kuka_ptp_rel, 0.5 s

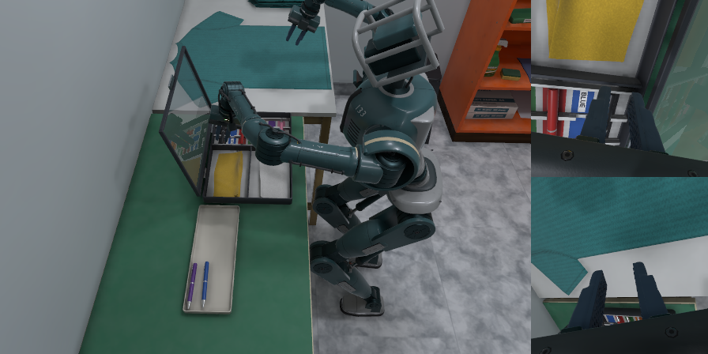R joints 103 97 -73 118 94 -96 -69, 361 -451 208, 39 -1 -92, -92 -1 -39, 30. L joints 97 4 -100 67 88 -79 -20, 565 -23 68, 23 1 -97, 97 10 23, 20. Torso joints 264. Base. Camera 262 1089 1148, 9 -66 -75, -99 -13 0

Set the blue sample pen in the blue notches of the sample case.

R: PTP_REL {A1 0.04, A2 -0.08, A3 0.07, A4 -0.04, A5 0.02, A6 -0.12, A7 0.04}
L: PTP_REL {A1 3.24, A2 25.19, A3 -2.28, A4 22.20, A5 -0.92, A6 1.12, A7 -2.77}
